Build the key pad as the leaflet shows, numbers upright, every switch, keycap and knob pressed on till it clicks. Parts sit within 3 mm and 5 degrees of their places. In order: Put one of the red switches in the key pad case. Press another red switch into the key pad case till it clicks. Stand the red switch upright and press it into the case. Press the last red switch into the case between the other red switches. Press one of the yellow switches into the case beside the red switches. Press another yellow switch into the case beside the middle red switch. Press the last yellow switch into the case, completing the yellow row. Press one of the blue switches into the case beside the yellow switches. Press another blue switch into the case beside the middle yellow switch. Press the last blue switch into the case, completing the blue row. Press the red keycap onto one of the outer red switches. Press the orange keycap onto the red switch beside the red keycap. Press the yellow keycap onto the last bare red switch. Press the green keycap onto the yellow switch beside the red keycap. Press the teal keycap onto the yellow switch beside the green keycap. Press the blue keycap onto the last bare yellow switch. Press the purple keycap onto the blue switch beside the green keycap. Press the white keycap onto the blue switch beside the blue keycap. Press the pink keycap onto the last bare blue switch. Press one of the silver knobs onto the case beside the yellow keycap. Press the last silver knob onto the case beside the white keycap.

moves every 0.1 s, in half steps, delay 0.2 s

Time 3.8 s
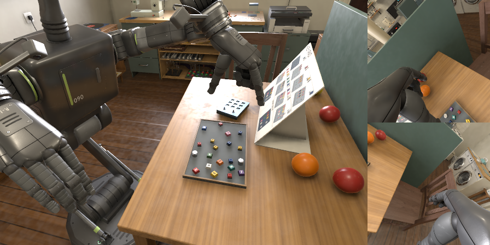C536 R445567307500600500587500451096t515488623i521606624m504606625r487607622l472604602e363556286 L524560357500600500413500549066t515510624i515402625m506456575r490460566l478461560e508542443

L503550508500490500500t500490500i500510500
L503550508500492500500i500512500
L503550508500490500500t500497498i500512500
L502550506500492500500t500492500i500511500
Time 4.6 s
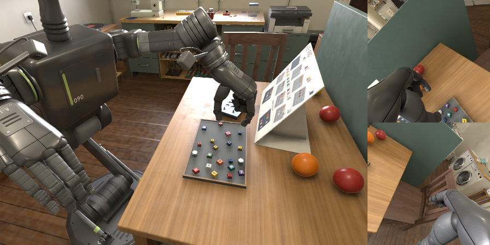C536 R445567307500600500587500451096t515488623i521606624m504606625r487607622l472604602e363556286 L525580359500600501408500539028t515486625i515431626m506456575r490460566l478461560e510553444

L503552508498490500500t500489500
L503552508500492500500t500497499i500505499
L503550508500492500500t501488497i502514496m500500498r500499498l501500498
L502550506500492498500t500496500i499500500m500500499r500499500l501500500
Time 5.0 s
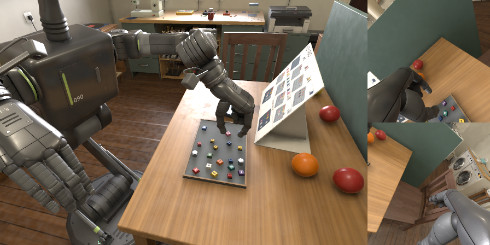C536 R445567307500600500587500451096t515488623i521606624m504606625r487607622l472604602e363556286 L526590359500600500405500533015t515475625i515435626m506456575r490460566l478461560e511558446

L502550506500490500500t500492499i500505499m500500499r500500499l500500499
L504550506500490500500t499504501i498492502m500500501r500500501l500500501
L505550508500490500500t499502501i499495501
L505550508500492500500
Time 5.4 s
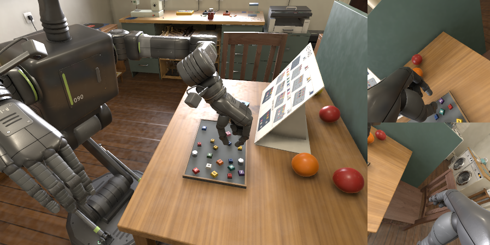C536 R445567307500600500587500451096t515488623i521606624m504606625r487607622l472604602e363556286 L526600360500600500404500527006t515469623i516441624m506456574r490460566l479461559e511563446

L503550508500492500500e500522500
L502550506500492500500i500499500e500520500
L503550508500492498500
L505550508498490500500
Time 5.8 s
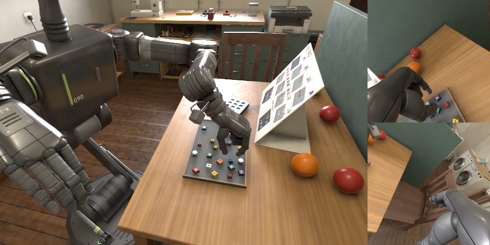C536 R445567307500600500587500451096t515488623i521606624m504606625r487607622l472604602e363556286 L527610361500600500402500522011t515472625i515436626m506456574r490460566l479461560e511568446

L505550508500490500500
L505550508500490500500
L502550506500492498500
L502548506500494500500
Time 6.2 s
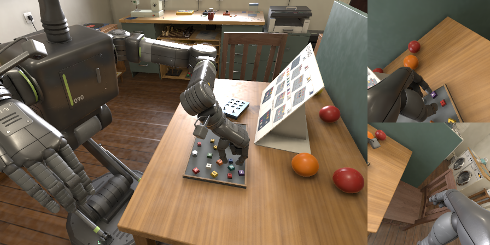C536 R445567307500600500587500451096t515488623i521606624m504606625r487607622l472604602e364556286 L528620362500600500401500515011t515472625i515435625m506456574r490460566l479461560e510573446

L500542504500496500500
L500526504
hold
hold
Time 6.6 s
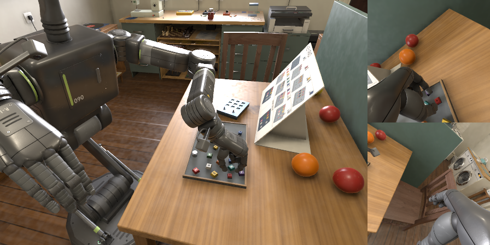C536 R445567307500600500587500451096t515488623i521606624m504606625r487607622l472604602e364556286 L529628362500600500401500512011t515472625i515435625m506456574r490460566l479461560e509578445

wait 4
L498496502
hold
hold
L500496504
hold
L500498502
L500506500498500500500
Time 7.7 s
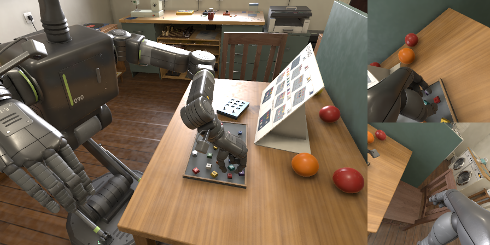C536 R445567307500600500587500451096t515488623i521606624m504606625r487607622l472604602e364556286 L528628363500600500401500512011t515472625i515435625m506456574r490460566l479461560e509578446

L500514500e498502498
L500520502
L500520502t500496500i500502500
L498516502t500493500i500505500
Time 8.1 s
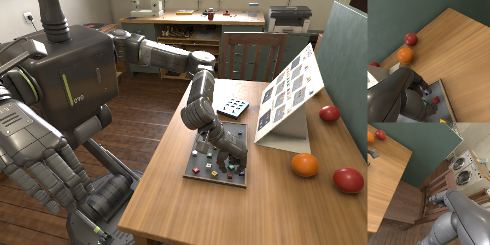C536 R445567307500600500587500451096t515488623i521606624m504606625r487607622l472604602e363556286 L529630362500600500401500512011t515472625i515435625m506456574r490460566l479461560e509578446

hold
Lt500494500i500505500
Lt501494500i501506500
Lt500498500i500503500
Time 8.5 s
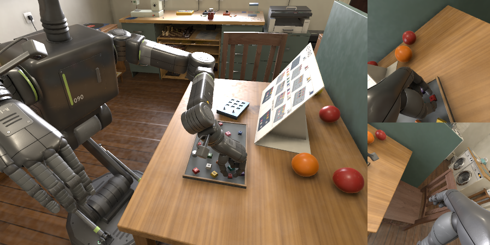C536 R445567307500600500587500451096t515488623i521606624m504606625r487607622l472604602e363556286 L529633362500600500401500512003t515466625i515440626m506456574r490460566l479461560e509579445

Lt500497499i500502499m500500499r500500499l500500499
L500496502m500500498r500500498
L500492504l500500498
L500478506m500500498
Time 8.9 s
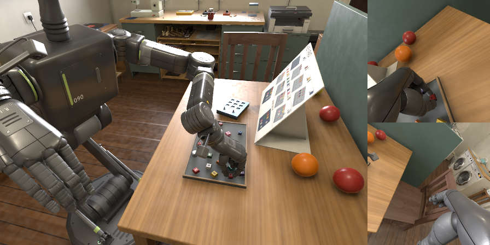C536 R445567307500600500587500451096t515488623i521606624m504606625r487607622l472604602e363556286 L529632362500600500401500512002t515465625i516441626m506456574r490460566l479461559e509579445

L503466514500502500500
L511460543500506500500
L522464579500512500500e518478585
L534474614500516500500e515478625
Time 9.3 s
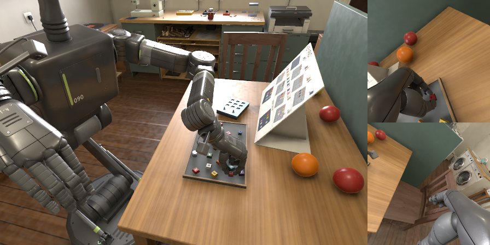C536 R445567307500600500587500451096t515488623i521606624m504606625r487607622l472604602e363556286 L529628364500600500401500513001t515464625i516440626m506456572r490460564l479461558e510577449

L542482633500518500500e504482646
L544488643500518500500e491484655
L542494643500520500500e479484656
L542496643500520500500e465482651
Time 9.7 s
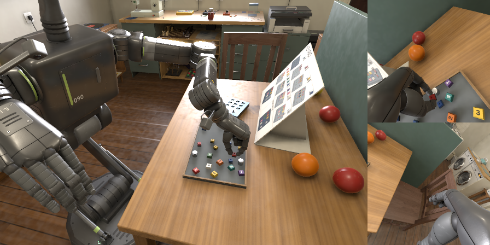C536 R446566308500600500587500451096t515488623i521606624m504606625r487607622l472604602e363556286 L536624385501600500403501523001t515464625i516440626m506456572r490460564l479461558e511573475

L542496641500520502500e452482642
L544494643500518502500e441480632
L542498641500518500500e436478619
L542500643500518500500
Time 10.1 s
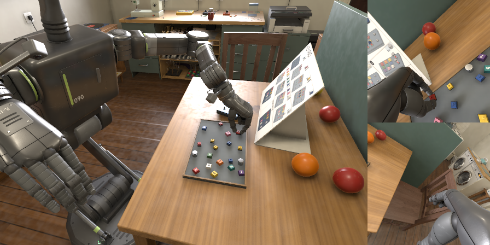C536 R446566307500600500587500451096t515488623i521606624m504606625r487607622l472604602e363556286 L544623412500600500407500536001t515464625i516440626m506456572r490460564l479461558e503570502

L542500641500520500500
L544500643500520500500
L542500641500520500500
L539502632500518500500
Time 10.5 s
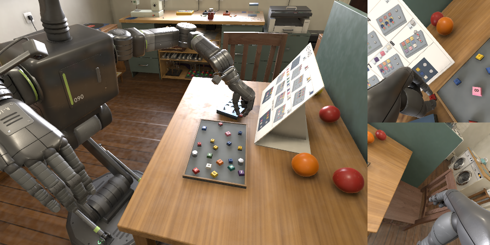C536 R446567308500600500587500451096t515488623i521606624m504606625r487607622l472604602e363556286 L552624439500600500412500547001t515464625i516440626m506456572r490460564l479461558e490566521

L534504614500516500500
L524514579500512500500
L513522545
L503520518
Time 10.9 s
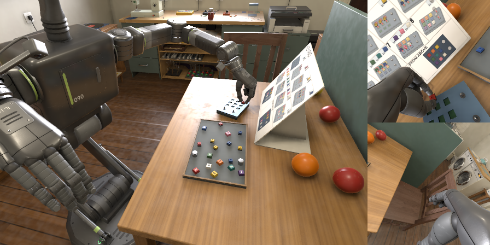C536 R445566308500600500587500451096t515488623i521606624m504606625r487607622l472604602e363556286 L560625463500600499418500557001t515464625i516440626m506456572r490460564l479461558e481564528

hold
L498500500
L498498498500500498500
hold
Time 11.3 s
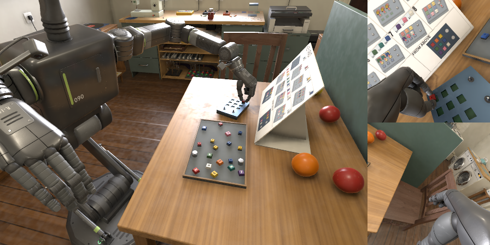C536 R446566308500600500587500451096t515488623i521606624m504606625r487607622l472604602e363556286 L561628467500600499419500558001t515464625i516440626m506456572r490460564l479461558e481564529

hold
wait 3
L500496498
L500496496
hold
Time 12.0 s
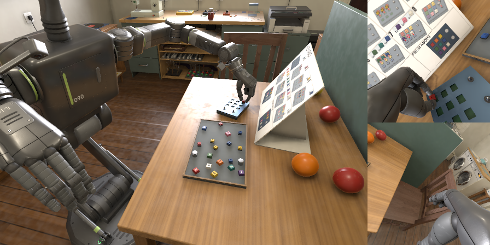C536 R446566308500600500587500451096t515488623i521606624m504606625r487607622l472604602e363556286 L561628467500600499419501558001t515464625i516440626m506456572r490460564l479461558e481564529

hold
L498498500
hold
L498498502500498500500
L496498504500492500500
L496500504500488500500
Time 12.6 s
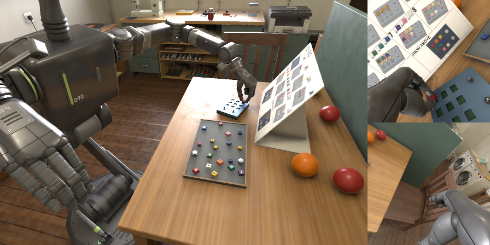C536 R446566308500600500587500451096t515488623i521606624m504606625r487607622l472604602e363556286 L561628466500600499419501558001t515464625i516440626m506456572r490460564l479461558e481564529

L496504502
L498508500
L498510500
L498508500
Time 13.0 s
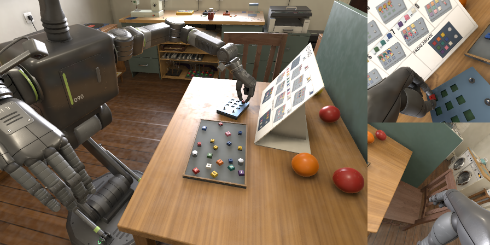C536 R445566308500600500587500451096t515488623i521606624m504606625r487607622l472604602e363556286 L560629467500600499416501554001t515464625i516440626m506456572r490460564l479461558e481564529

hold
hold
Lt501498499r500500499
hold
Lt501499499
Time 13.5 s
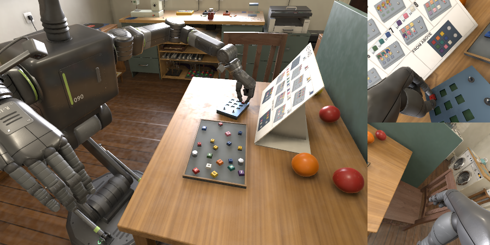C536 R445566308500600500587500451096t515488623i521606624m504606625r487607622l472604602e363556286 L560630467501600499416501554002t515465624i516440626m506456572r490460564l479461558e481564529

Lt500499500i500501500
L500502500t500500501i500499500r500500501
Lt500501500i500498500
Lt500502500i500497500
Lt500503500i500497500
Lt500505500i499495500
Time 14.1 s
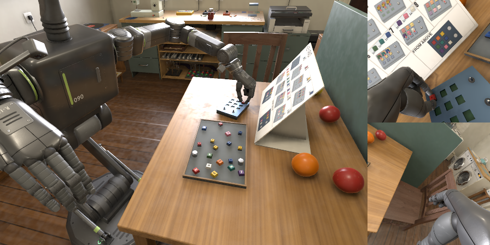C536 R445566308500600500587500451096t515488623i521606624m504606625r487607622l472604602e363556286 L561630467500600499416501554003t515465625i516439626m506456572r490460564l479461558e481564529

Li499495500
Lt500506500i499495500
hold
Lt499504501
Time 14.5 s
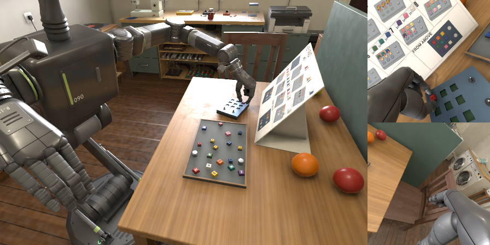C536 R445566308500600500587500451096t515488623i521606624m504606625r487607622l472604602e363556286 L561630467500600499416501554007t515468624i515436625m506456572r490460564l479461558e481564529

Lt500501500i500499500m500500502r500500502l500500502
L498500500t500497500i500502500m500500501r500500501l500500501
L498492500t501496499r499500500
L498480500m500500499r500500498l501500499
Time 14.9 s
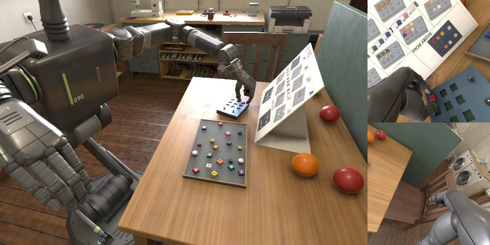C536 R445566308500600500587500451096t515488623i521606624m504606625r487607622l472604602e363556286 L561630467501600499416501554011t515471624i515434625m506456573r490460566l478461559e481564529

L500478498
L502484496t500499500m500500499
Lt500501500i500501500m500500502r500500502l500500501
Lt500498500i500504500
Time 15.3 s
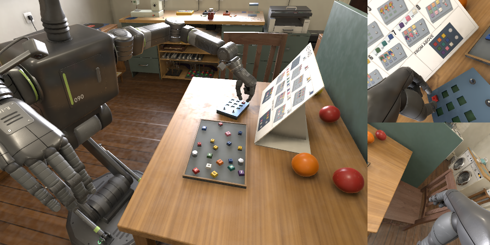C536 R445566308500600500587500451096t515488623i521606624m504606625r487607622l472604602e363556286 L561627467500600499416501554007t515468624i515436625m506456572r490460564l479461558e481564529

L500502500t500497500
L498506500i500505500l500500501
L498514502t500497500i501505500
L498516502t500497500i501505500
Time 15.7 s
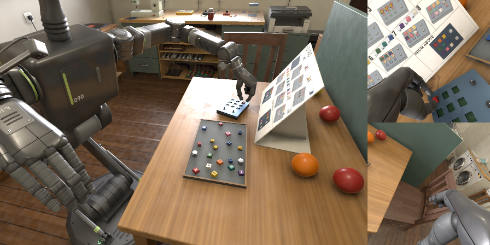C536 R446566308500600500587500451096t515488623i521606624m504606625r487607622l472604602e363556286 L561628466500600499416501554003t515465624i516440625m506456574r490460566l479461559e481564529

L500518502i501505500
L500516502t500501500i500501499
L498516504t500499499i500501499m500500499r500500499l500500499
L498514504502500502500m500500498r500500498l500500498
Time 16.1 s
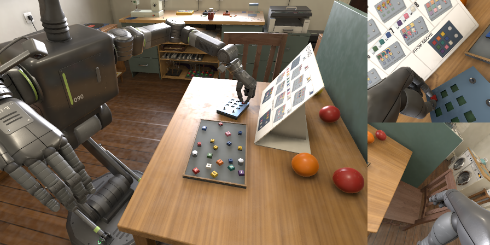C536 R445566308500600500587500451096t515488623i521606624m504606625r487607622l472604602e363556286 L561630467501600499416501554001t515465624i516444626m506456574r490460566l479461560e481565528

Lt500499500
hold
hold
L498494500t500499500
L496476496t500500499i500501500
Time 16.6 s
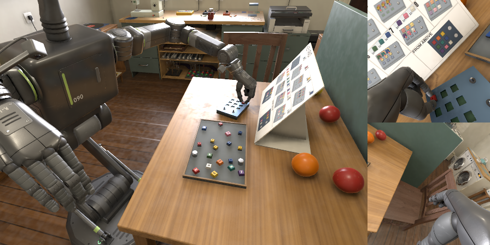C536 R445567308500600500587500451096t515488623i521606624m504606625r487607622l472604602e363556286 L561630467501600499416501554001t515466624i516443625m506456572r490460564l478461558e481565528

L489458489500504500500t500501500i500499500
L478450475500510500500t500502500i500498500
L454458449500518500500t500503500i500497500
L435474426500526500500t500503500i499496500
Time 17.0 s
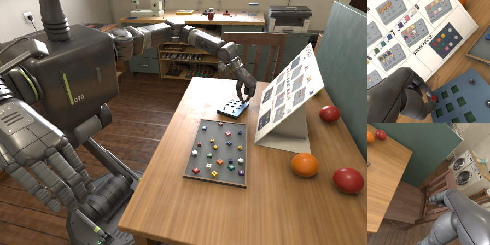C536 R446566308500600500587500451096t515488623i521606624m504606625r487607622l472604602e363556286 L560625465500600500416500555002t515467624i516443625m506456572r490460564l478461558e480564529

L421488409500530500500t500503500i499494500m500500501r500500501l500500501
L415494402500532500500
L413500400500532502500t500502500m500500502r500500502e523502482
L415506404500532500500l501500501
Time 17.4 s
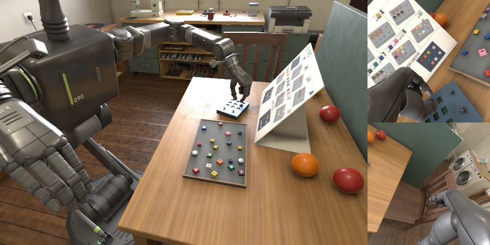C536 R445566308500600500587500451096t515488623i521606624m504606625r487607622l472604602e363556286 L548621452500600500427500568008t515470624i515438625m506456573r490460565l478461558e481564528

L426514415500528500500
L437526430498524500500
L461532459498516502500
L483534483500510502500
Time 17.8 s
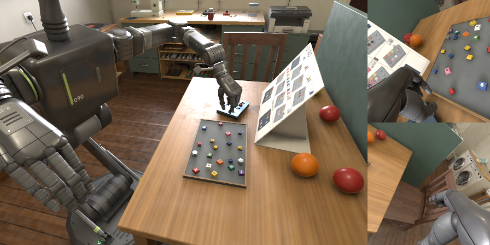C536 R445566308500600500587500451096t515488623i521606624m504606625r487607622l472604602e363556286 L533623434501600500441500581011t515471624i515436625m506456574r490460566l479461559e486565524

L496522496500504500500
hold
hold
hold
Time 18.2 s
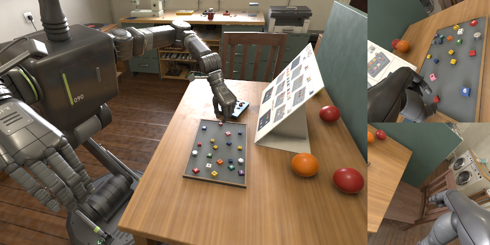C536 R446566308500600500587500451096t515488623i521606624m504606625r487607622l472604602e363556286 L529628430500600500447500585011t515471624i515436625m506456574r490460566l479461559e488567523

L500506500
L500514500
L498520500
L498520500t500499500i500502500
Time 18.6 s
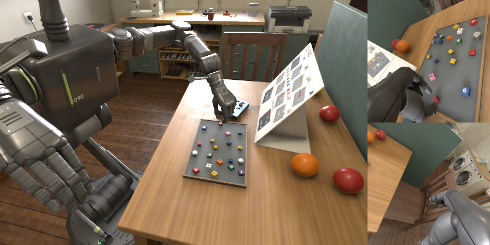C536 R445566308500600500587500451096t515488623i521606624m504606625r487607622l472604602e363556286 L530630430500600500447500585011t515471624i515436625m506456574r490460566l479461559e488567522

Lt500496500i500504500
L500504500
Li500504500
Lt500497500i500504500
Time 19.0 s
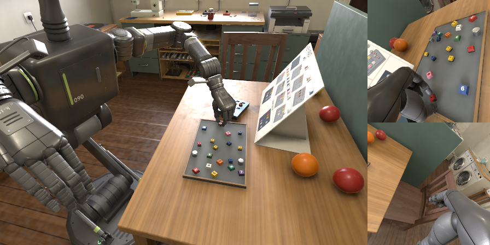C536 R445567308500600500587500451096t515488623i521606624m504606625r487607622l472604602e363556286 L530632430500600500447500585006t515468624i515439625m506456574r490460566l479461559e488568522

Li500504500
Lt500497500i500505500
Lt500499501i500501500
Lt501500500i500502499m500500499r500500499
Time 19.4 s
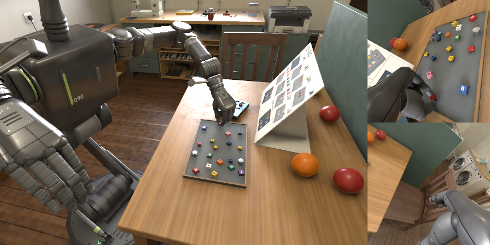C536 R445566308500600500587500451096t515488623i521606624m504606625r487607622l472604602e363556286 L530632430500600500447500585002t515466624i516442626m506456574r490460566l479461559e488568522

L498496500m500500498r500500498l500500499
L498492500t500497499i500504499
L500480502500498500500l500500498
L502468506500496500500m500500499
L518460523500490500500r500499499
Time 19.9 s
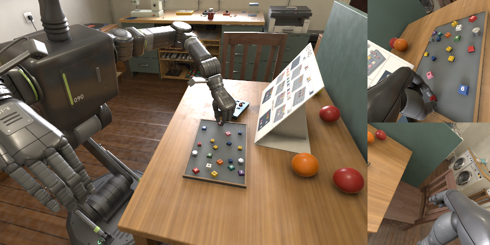C536 R446567308500600500587500451096t515488623i521606624m504606625r487607622l472604602e363556286 L529632430500600500446500584002t515467624i516443625m507456573r490460565l479461558e488568522

L537460543500484500500
L561470570500476500500
L574480587500470500500
L583492598500468500500
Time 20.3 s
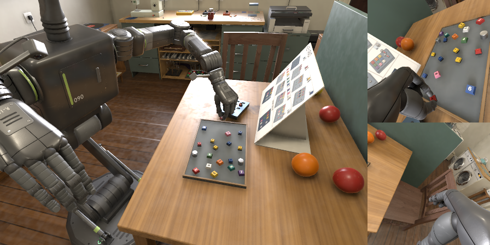C536 R445567308500600500587500451096t515488623i521606624m504606625r487607622l472604602e363556286 L534625435500600500440500580002t515466624i516443626m507456572r491459564l479461557e485565525

L583496596500468500500
L574502585500472500500
L561506572500476500500
L539516545500486500500
